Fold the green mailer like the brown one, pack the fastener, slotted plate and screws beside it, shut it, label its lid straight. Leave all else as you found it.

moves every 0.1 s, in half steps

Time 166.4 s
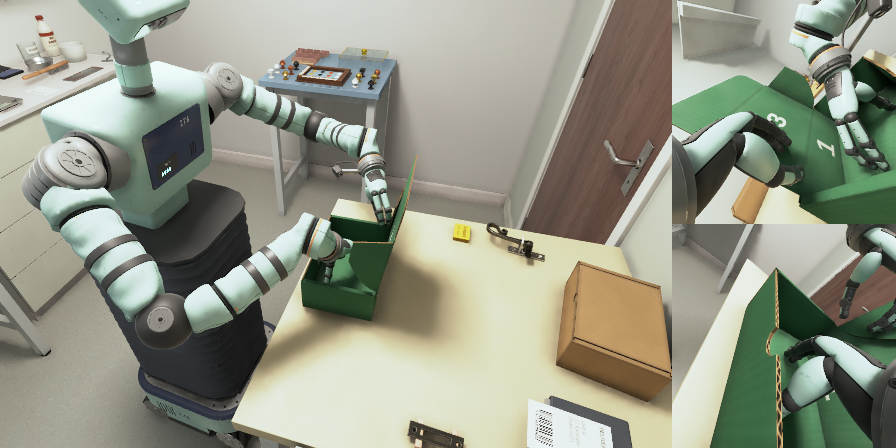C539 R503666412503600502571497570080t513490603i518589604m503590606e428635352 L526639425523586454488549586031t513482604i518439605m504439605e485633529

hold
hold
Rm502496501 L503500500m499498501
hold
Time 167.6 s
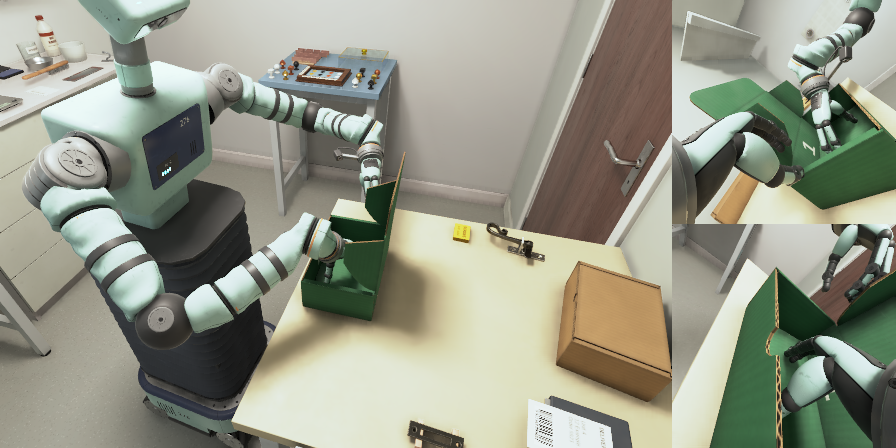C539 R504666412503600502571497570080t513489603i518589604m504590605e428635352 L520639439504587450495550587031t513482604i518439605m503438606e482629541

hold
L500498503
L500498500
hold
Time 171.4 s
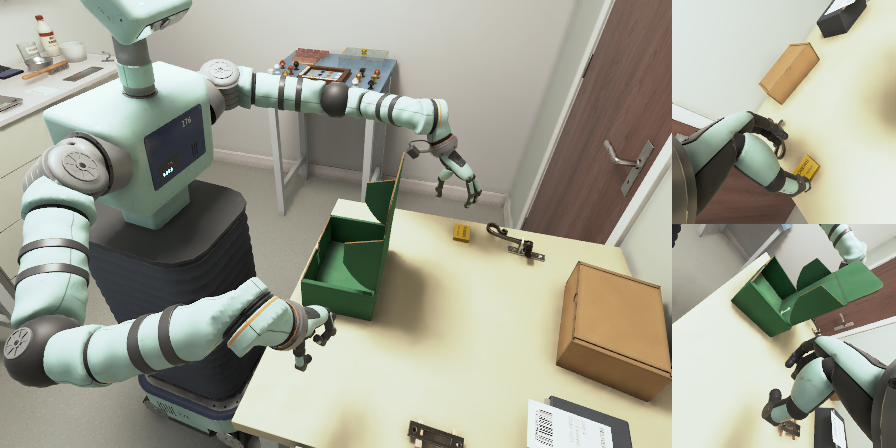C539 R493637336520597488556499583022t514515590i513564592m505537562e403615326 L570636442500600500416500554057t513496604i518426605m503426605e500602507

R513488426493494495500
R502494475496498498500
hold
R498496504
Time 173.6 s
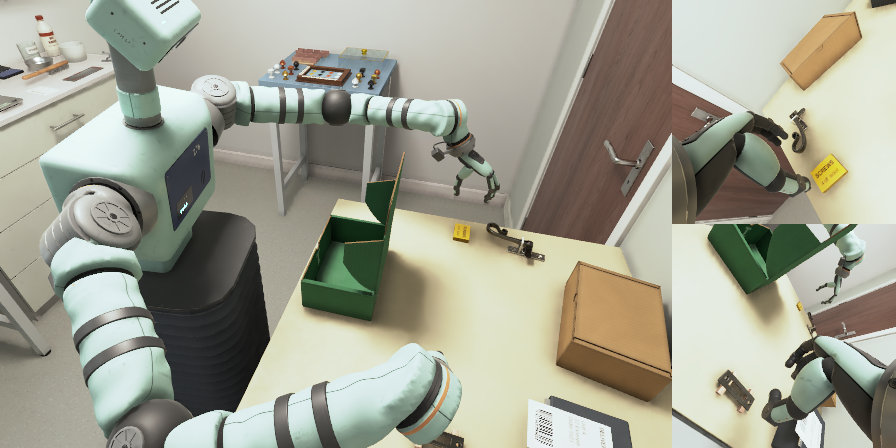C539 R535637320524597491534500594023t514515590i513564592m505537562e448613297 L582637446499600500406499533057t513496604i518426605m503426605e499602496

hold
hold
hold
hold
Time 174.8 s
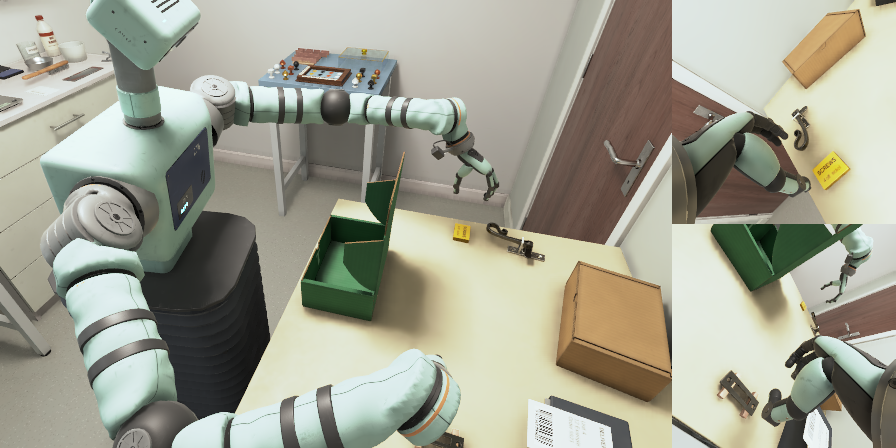C539 R534645322524597491534500594023t514515590i513564592m505537562e448618297 L582636447500600500406500533057t513496604i518426605m503426605e499602495

R501554502
R503528500
R498506501499498498500
hold
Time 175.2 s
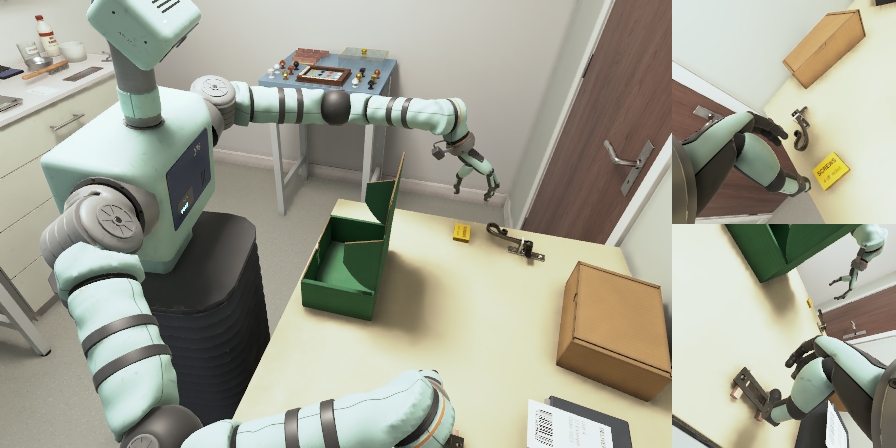C539 R535653322524597491533500594023t514515590i513564592m505537562e447622298 L582636447500600500406500533057t513496604i518426605m503426605e499602495

hold
R498496501
hold
hold
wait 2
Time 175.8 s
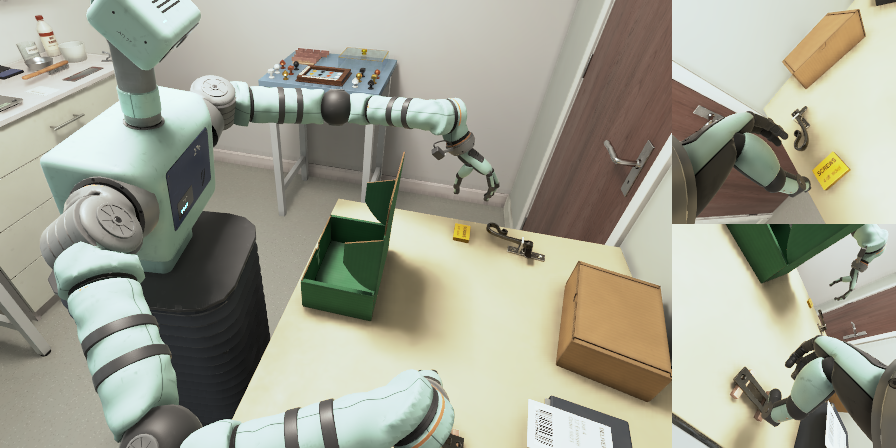C539 R535653322525597491533500594023t514515590i513564592m505537562e447622298 L582636447500600500406500533057t513496604i518426605m503426605e499602495

R507524496
R518552490
R516552491
R510538494500500500500
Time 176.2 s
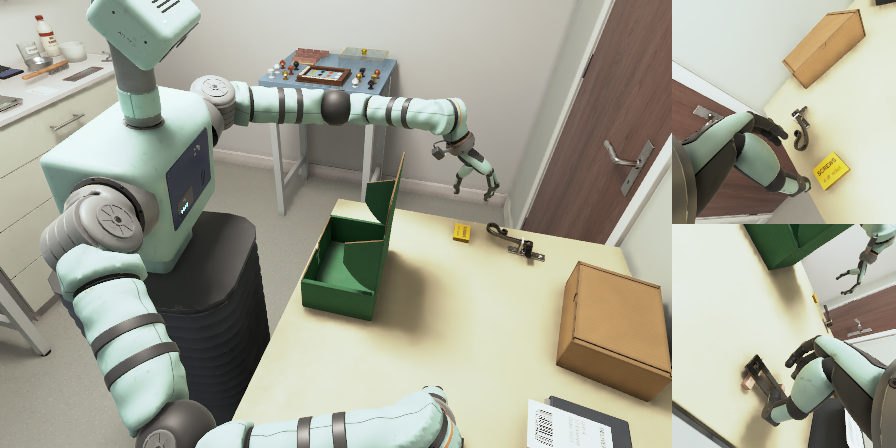C539 R538662320524597491533500594023t514515590i513564592m505537562e450625302 L582636447499600500406499533057t513496604i518426605m503426605e499602495

R506526498
R503520500
R503518500
R503516500
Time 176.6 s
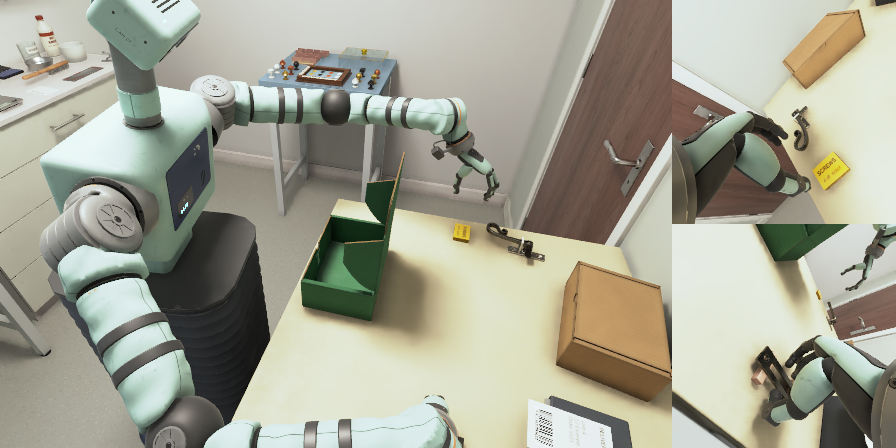C539 R539668319524597492533500594023t514515590i513564592m505537562e451628304 L582636447500600500406500533057t513496604i518426605m503426605e499602495

R500508500
hold
R498496501
hold
Rt500502500i500497500
Rt500505500i500495500
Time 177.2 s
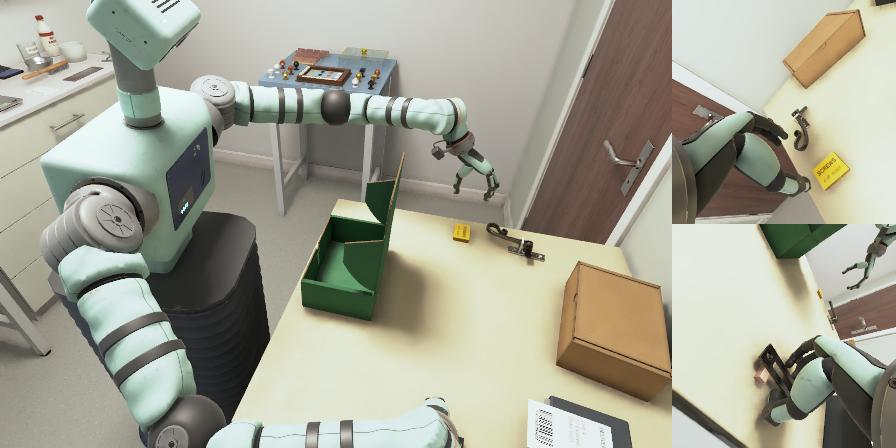C539 R540669319524597491533500594022t514515590i513563592m505537562e451628305 L582636447500600500406500533057t513496604i518426605m503426605e499602495

Ri500495500
Ri501495500
Rt501502500i501495500
Rt501502500i501495500
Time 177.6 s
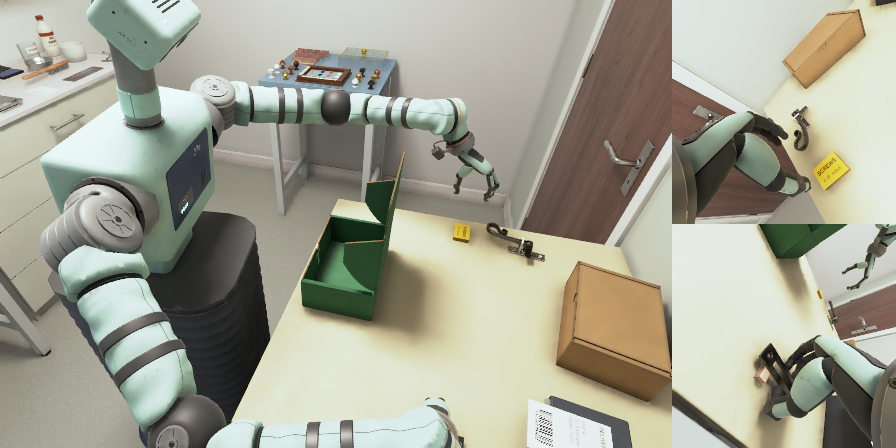C539 R540669319524597491533500594014t514520591i514557592m505537562e451628305 L582636447500600500406500533057t513496604i518426605m503426605e499602495

Rt500503500i500495500
Rt499500500i500498499
Rt500504498i501495497m500500498
Rt501507497i502492496m500500497
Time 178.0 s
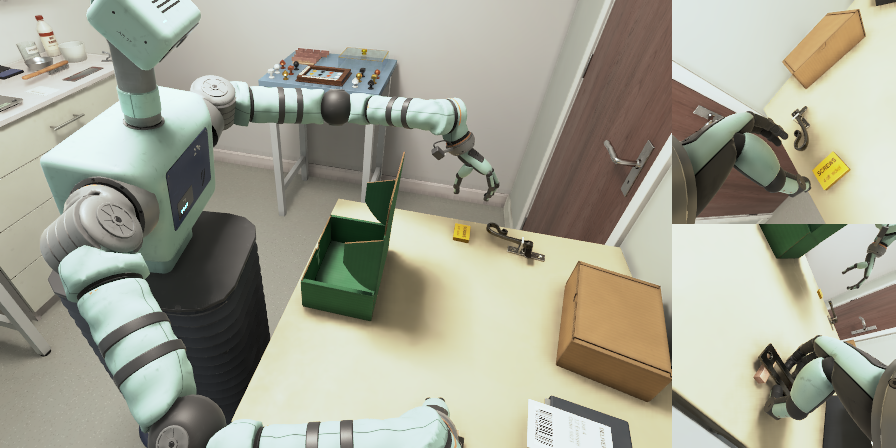C539 R540669319524597491533500594013t514520591i514555592m505537562e451628305 L582636447500600500406500533057t513496604i518426605m503426605e499602495

Rt501508497i501492496
Rt501508498i501493498m500500497
Ri501494499
Rt501505499i501495499m500500497
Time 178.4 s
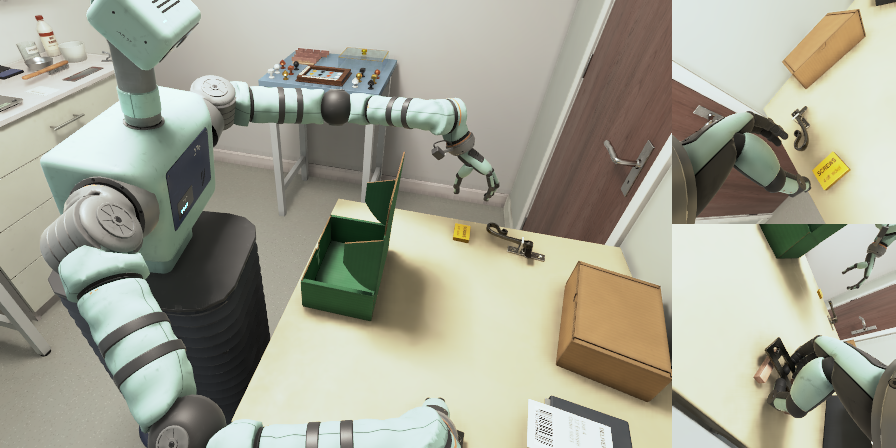C539 R540669319524597491533500594001t515528588i516546589m505537558e451628305 L582636447500600500406500533057t513496604i518426605m503426605e499602495

Rt501506498i501494498
R498494501t500507498m500500498 L497502503
R498480501t500508497i500494498m500500498 L495524504
R496460501m500500498 L494548505
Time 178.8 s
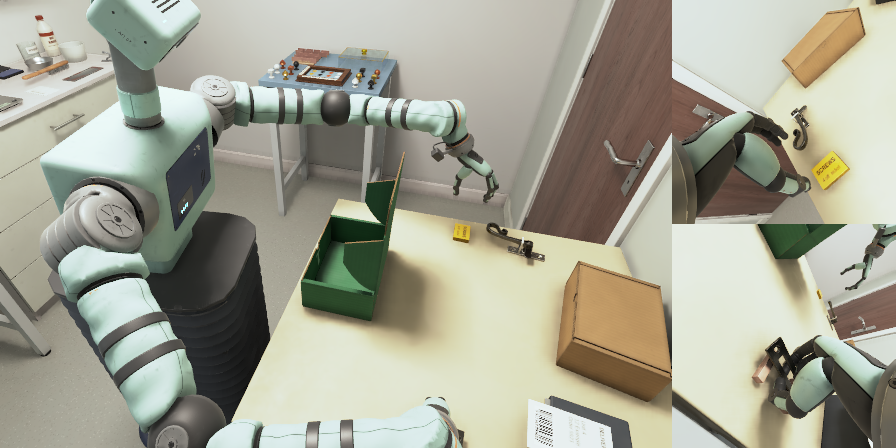C539 R540667319524597491533500594000t515529589i516544589m505537556e451627304 L582639447500600500406500533057t513496604i518426605m503426605e499604496

R495434504t501508497i501494498m500500498 L494552505
R492416509t501508497i501494498m500500498 L495542504
R469420529i501495498m500500498 L497524503
R445438552500502500500t500506497i500497498 L496506501499498498500
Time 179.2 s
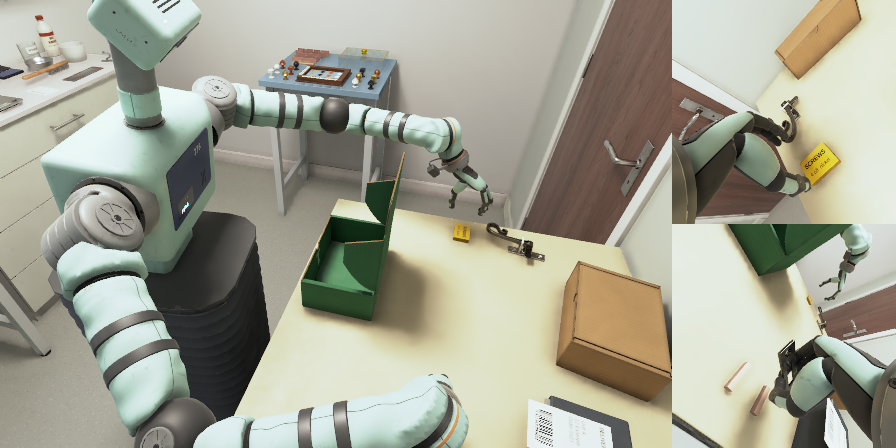C539 R537652322525597491533500594000t515530590i516542590m505538554e449621300 L582648448499600500406499533057t513496604i518426605m503426605e498608496

R427462569t501507497i501496498 L496496501
R418482580501502502500t501508496i501495497m500500499
R417490581501502502500
R417492581503502500500t501509496i501493496
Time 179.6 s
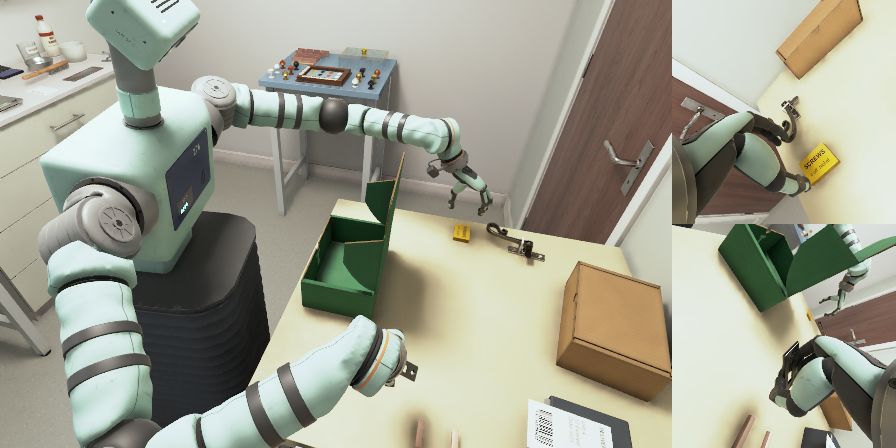C539 R520647338525596490535501594000t515531589i516542590m505538553e438620293 L582648448500600500405500532057t513496604i518426605m503426605e498609496

R417494581503502500500i501493497
R417492581501502502500e478504492
R417492581501502502500t501509496i501494496
R418492583501502502500t501509496i501493496
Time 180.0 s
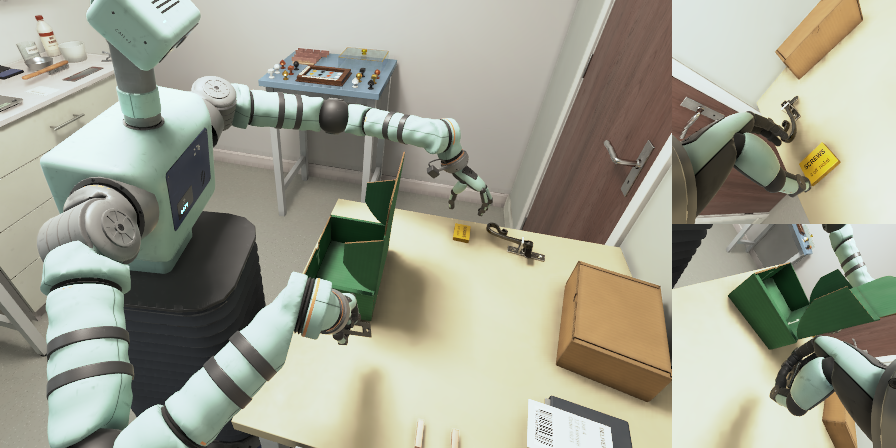C539 R503646355525596489537501593000t515532589i517541590m505538553e432620291 L582648448500600500405500532057t513496604i518426605m503426605e498609496

R419490584501502502500
R425490587503502500500t501509496e527512516
R449488598503502500500e564522535
R477486585501502502500t501509495e577518542
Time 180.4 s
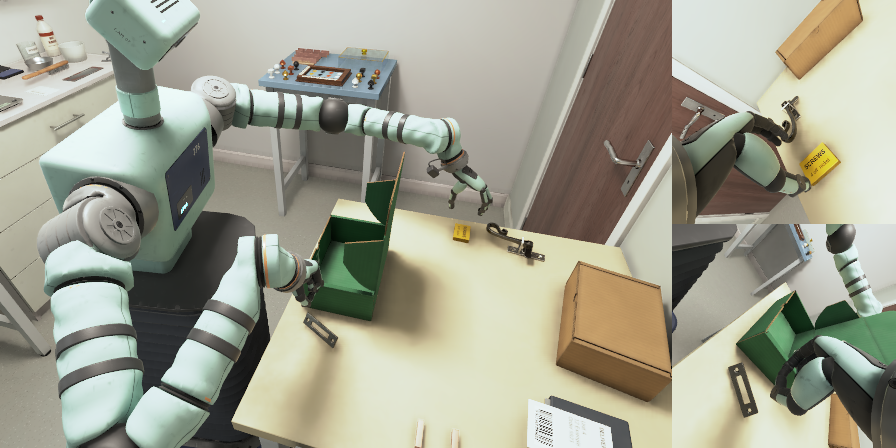C539 R488644374525596489539500592000t515533590i516541591m505538553e439622294 L582648448500600500405500532057t513496604i518426605m503426605e498609496

R493490545
hold
hold
R500506484504512505500t501508496i501494496m500501499
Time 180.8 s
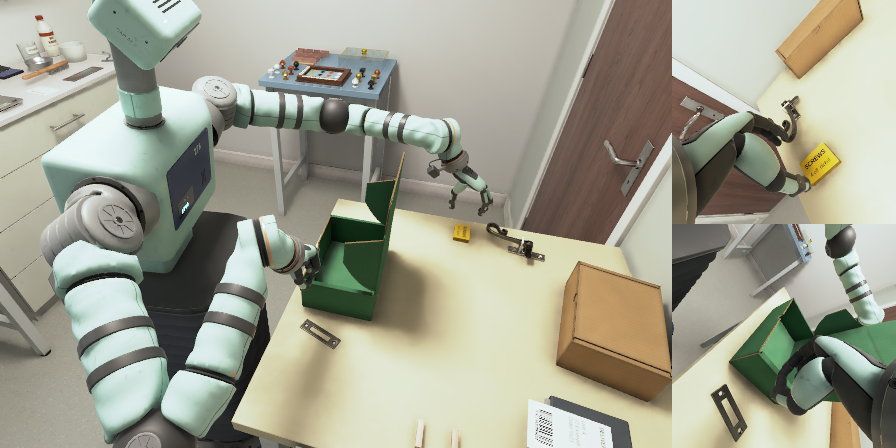C539 R487643379524597489540500592000t515533590i516541591m505538553e445622297 L582648448500600500405500532057t513496604i518426605m503426605e498609496

R504518471506526510500t500503498i500499498m500500501
R507524468509530514500t499494501i498511501m500499504
R510526471508528512500t499484501i498521501m500499507
R508532478505518506500t499482501i497521501m500499505
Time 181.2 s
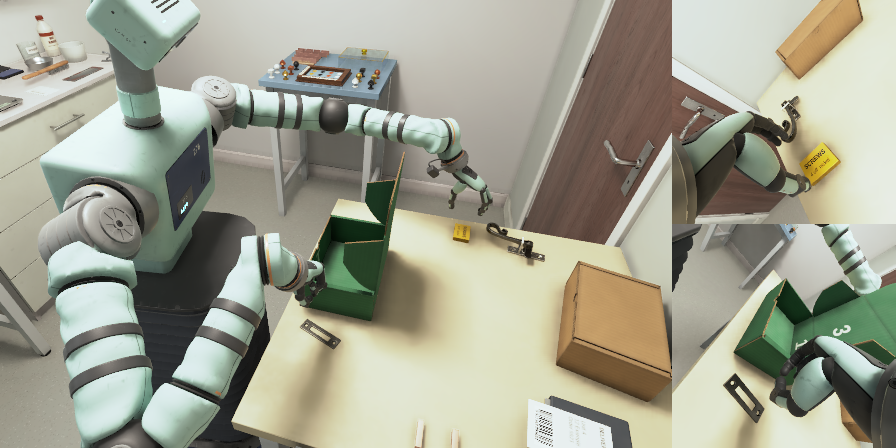C539 R489648373513599491557500582003t514528591i515551592m505537556e438624295 L582648448500600500405500532057t513496604i518426605m503426605e498609496

R504540483503508503500m500500505
R502546490m500500504
R503548495e479538512
R505544496i500499500e480538514
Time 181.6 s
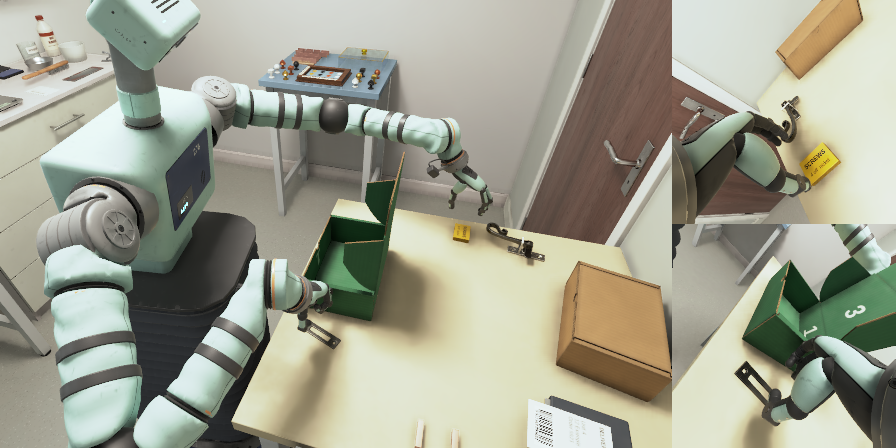C539 R490659370511599492560500580023t514515591i513564592m505537562e432630295 L582648448500600500405500532057t513496604i518426605m503426605e498609496

R503538497i500499500
R502530499
R502524499
R500522500
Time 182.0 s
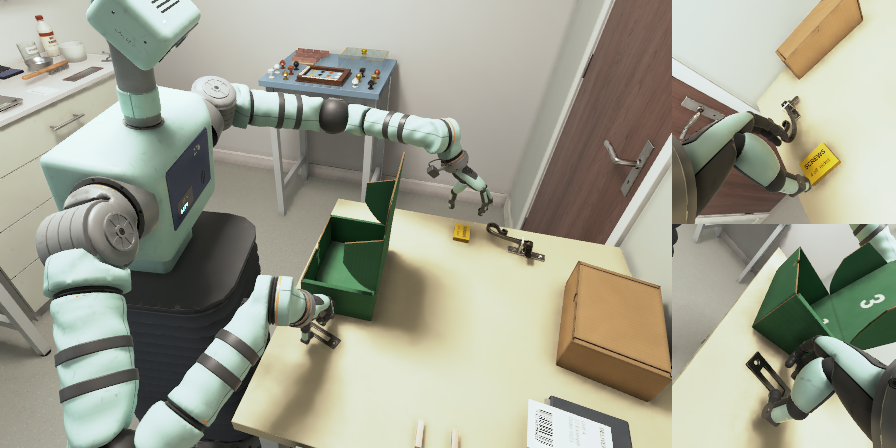C539 R491666370511599492560500580023t514515591i513564592m505537562e429635297 L582648448500600500405500532057t513496604i518426605m503426605e498609496

R499520498
R500510500
hold
hold
hold
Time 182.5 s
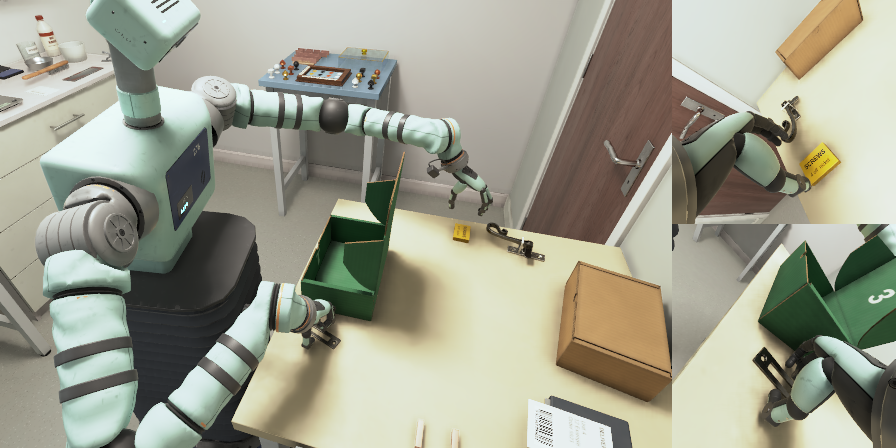C539 R491670370511599492560500580023t514515591i513563592m505537562e428637298 L582648448500600500405500532057t513496604i518426605m503426605e498609496

Rt500505500i500495500
hold
Ri501495500
Rt501503500i501495500
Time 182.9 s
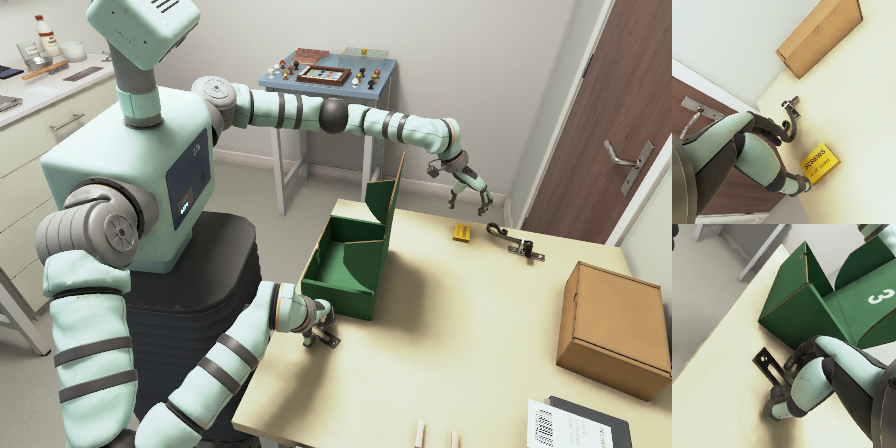C539 R491669370511599492560500580016t514519591i514558592m505537562e428636298 L582648448500600500405500532057t513496604i518426605m503426605e498609496

Ri501495500
Rt500502500i500495500
Rt500503500i500495500
Rt500500499i500499499
Rt500503498i501496498m500500499
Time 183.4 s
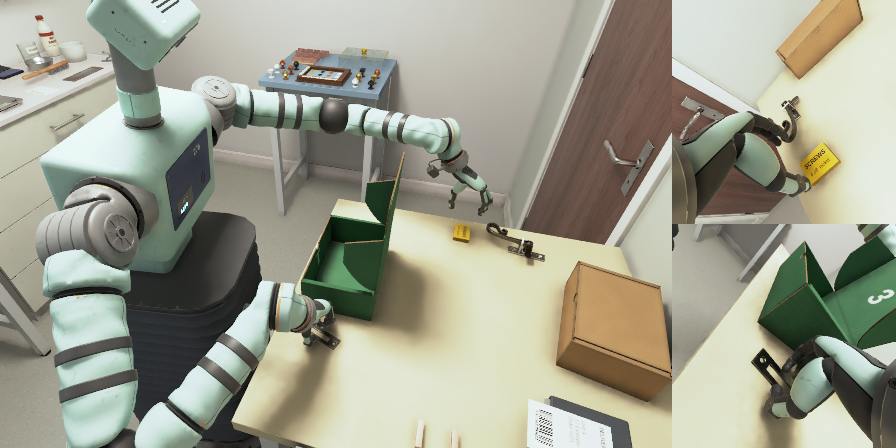C539 R491669370511599492560500580012t514521591i514554592m505537562e428636298 L582648448500600500405500532057t513496604i518426605m503426605e498609496

Rm500500498
R497500500t500505498i501495498m500500497
Rt500505498i501494498
Rt500505498i501492497m500500497
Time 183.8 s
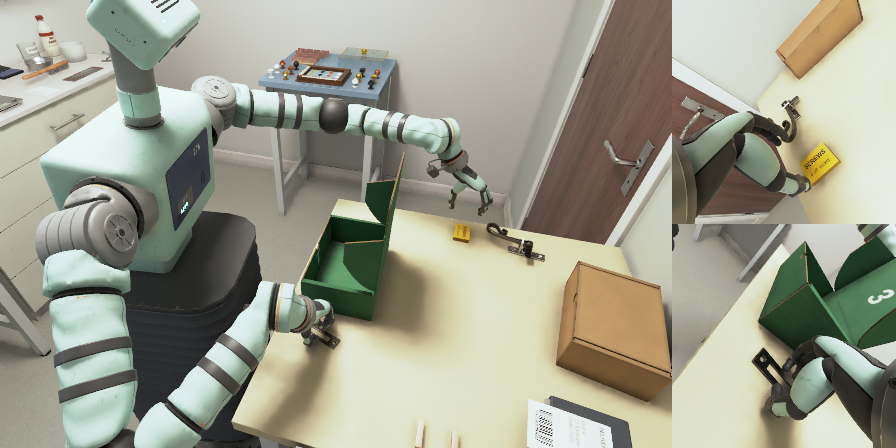C539 R491669370511599492560500580011t514522591i515555592m505537559e428636298 L582648448500600500405500532057t513496604i518426605m503426605e498609496

R498498501t500506498
hold
Rt501507497i502491496m500500497
R499500498
Rt501509496i502489495
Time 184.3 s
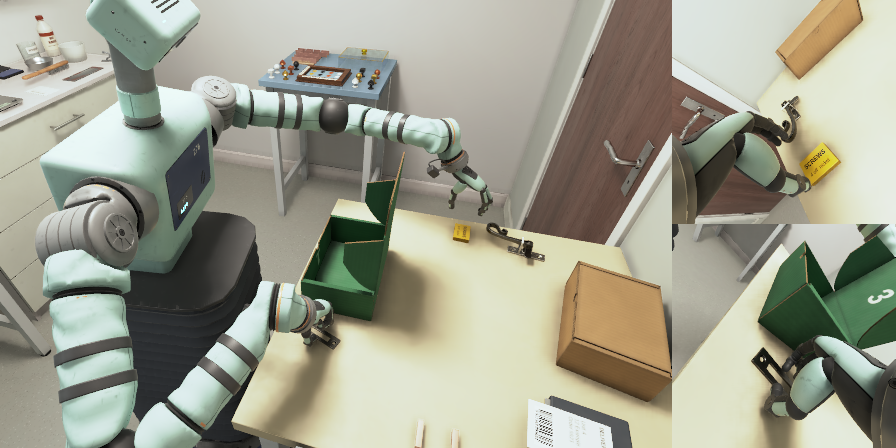C539 R491669369511599492560500580011t515522591i515555592m505537555e428636298 L582648448500600500405500532057t513496604i518426605m503426605e498609496

Rm500501498
R498498501
hold
R498500501
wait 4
R497488500 L498528494t500498500i500501500m500502500
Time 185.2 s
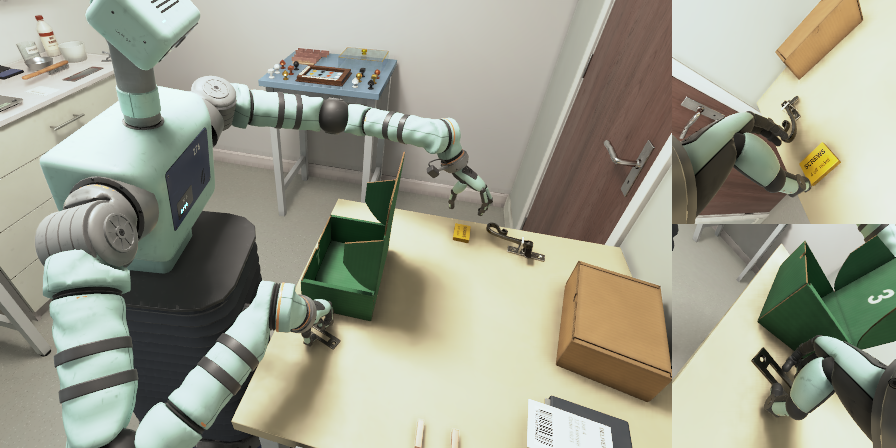C539 R491669370511599492560500580012t515522591i515555592m505538554e428636298 L582648448500600500405500532057t513496604i518426605m503426605e498609496

R497476500 L497556490
R498458501 L497554490t500499500
R498444501 L496540495
R498432501 L496528498
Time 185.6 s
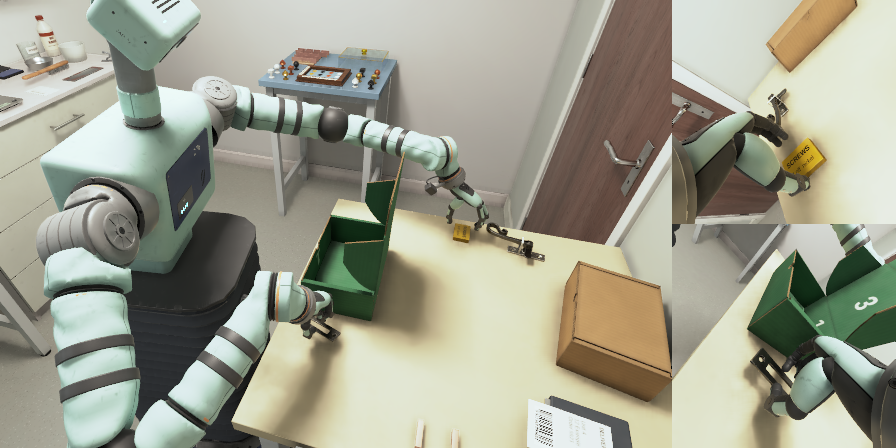C539 R491663369511599492560500580012t515521591i515554592m505538554e431631296 L582659446500600500405500532055t513494604i518427605m503427605e497614493

R498424501 L497522500
R498424501 L497520503
R498432501e526460494 L497518503
R498458501 L497510500
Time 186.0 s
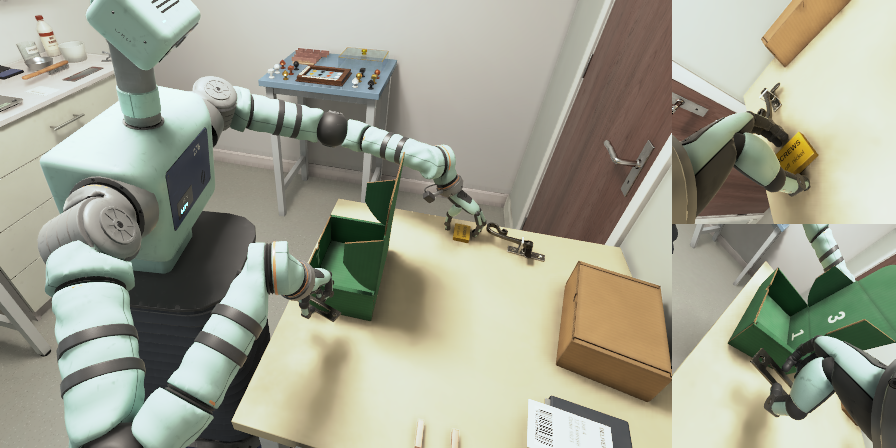C539 R491646370511599492560500580012t515521591i515554592m505538554e437621293 L582665446500600500405500532055t513494604i518427605m503427605e496616492

hold
hold
hold
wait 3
R496498501
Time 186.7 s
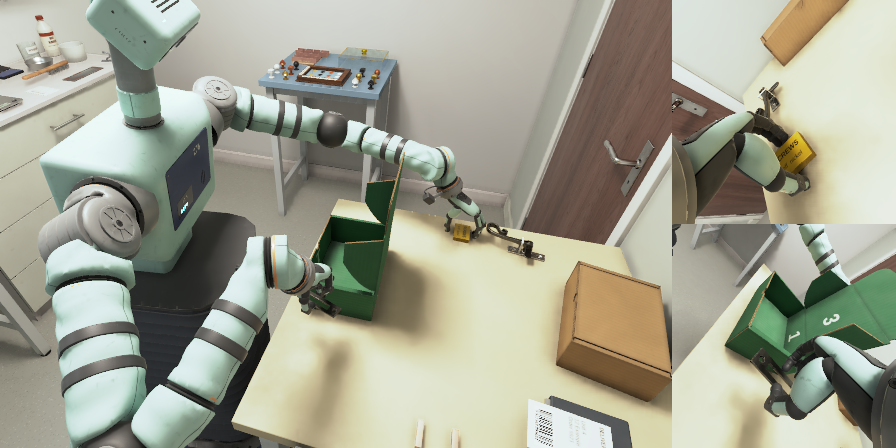C539 R491645369511599492560500580012t515521591i515554592m505538554e438620293 L582666446500600500405500532055t513494604i518427605m503427605e496617492

hold
hold
hold
R487492506
R476488515
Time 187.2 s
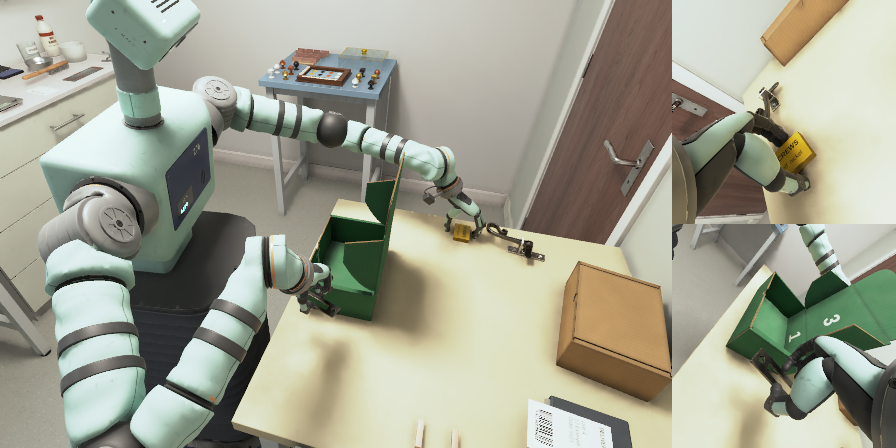C539 R491645370511599492560500580012t515521591i515554592m505538554e438620293 L582666446500600500405500532055t513494604i518427605m503427605e496617492

R480486538499502498500
R495486562500504500500
R517490580500504500500
R535494591500504500500e598522579
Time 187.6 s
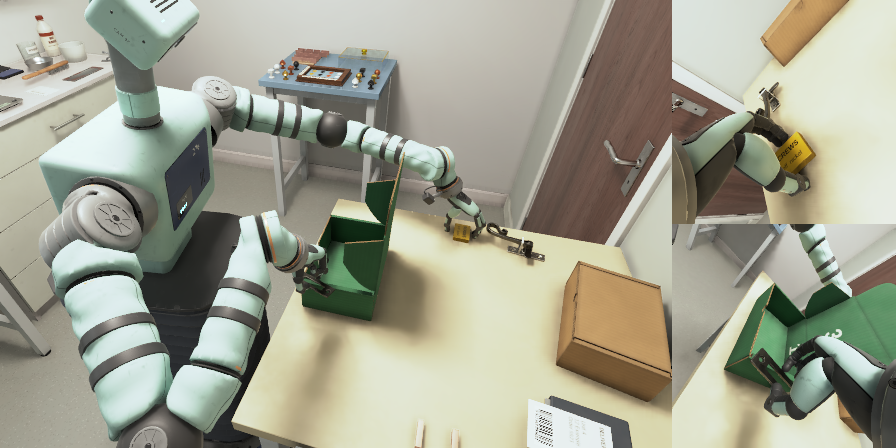C539 R490642382511599491562500578012t515521591i515554592m505538554e450620300 L582665446500600500405500532055t513494604i518427605m503427605e496617492

R540496597 L498496501
R540500597502502499500
R538516588502504499500
R535536572
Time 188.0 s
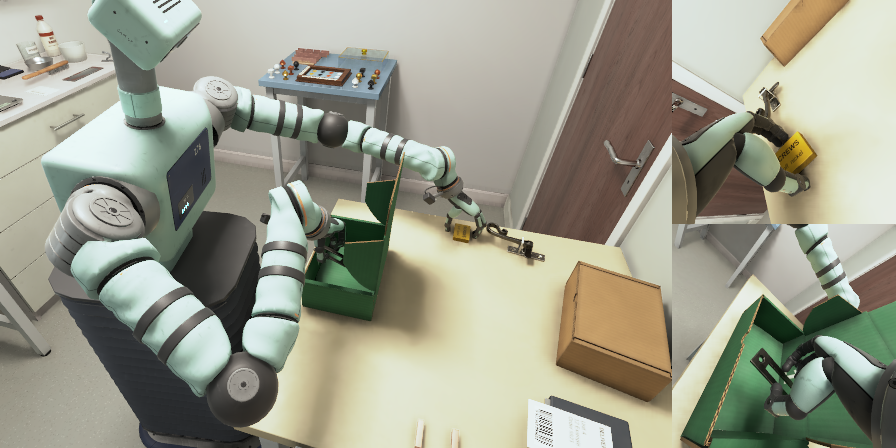C539 R499644402510599491564500577012t515521591i515554592m505538554e468624319 L582665446500600500405500532055t513494604i518427605m503427605e496617492

R525564545
R514582514
R509574498
R505556496e470542502
